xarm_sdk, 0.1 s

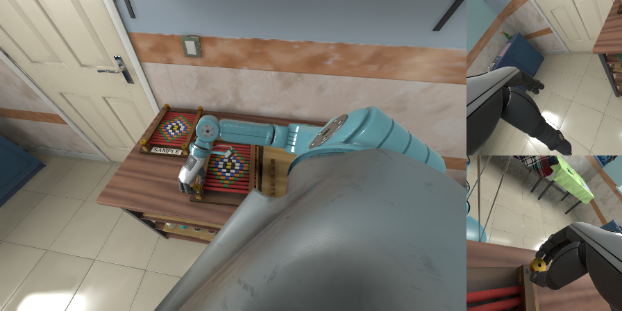R 368 -190 903, -1 0 -100, 8 100 0, 22, tips 15 26 125, 24 64 125, 6 62 126. L 367 336 1105, 0 0 -100, -100 0 0, 96, tips 15 12 123, 21 -106 124, 4 -106 125. Base. Head -52 51. Camera 96 -59 1416, 39 -49 -78, -78 -62 0
right.set_servo_cartesian([367.5, -189.9, 902.8, -179.9, -0.4, 175.3])
right.set_gripper_position(192)
right.move_thumb(14.8, 26.3, 124.5)
right.move_index(23.8, 63.7, 125.2)
right.move_middle(6.0, 62.3, 125.5)
left.set_servo_cartesian([366.7, 336.4, 1104.8, 180.0, 0.0, -90.0])
left.set_gripper_position(850)
left.move_thumb(15.1, 12.0, 123.1)
left.move_index(21.2, -105.7, 124.2)
left.move_middle(4.1, -106.2, 125.3)
base.move(0.0, 0.0, 0.0)
head.move(-51.6, 51.3)

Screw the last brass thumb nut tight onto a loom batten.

right.set_servo_cartesian([367.5, -190.0, 902.5, -180.0, -0.4, 175.2])
right.set_gripper_position(61)
right.move_thumb(15.0, 33.4, 123.1)
right.move_index(22.9, 60.1, 124.3)
right.move_middle(6.0, 58.2, 124.4)
left.set_servo_cartesian([366.6, 336.4, 1104.8, 180.0, 0.0, -90.0])
head.move(-51.5, 51.3)
